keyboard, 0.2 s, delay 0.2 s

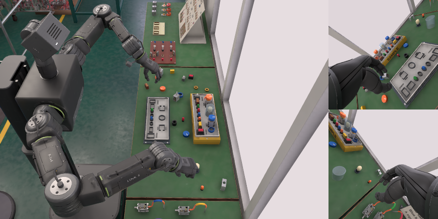R 81 903 515, -1 100 0, 95 1 30, 27, tips 13 20 104, 20 59 106, 5 59 105, -8 33 56, -18 33 50. L -54 907 1037, 0 100 0, -98 0 22, 28, tips 13 -19 105, 20 -60 105, 5 -60 105, -8 -34 55, -18 -32 50. Base. Camera 1090, 0 74 68, 100 -1 0

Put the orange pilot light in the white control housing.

R> d24 f37 w8 x2 thumb 0 -4 1 index 0 2 0 middle 0 1 1 ring 0 1 0 L> a13 r4 w43 e1
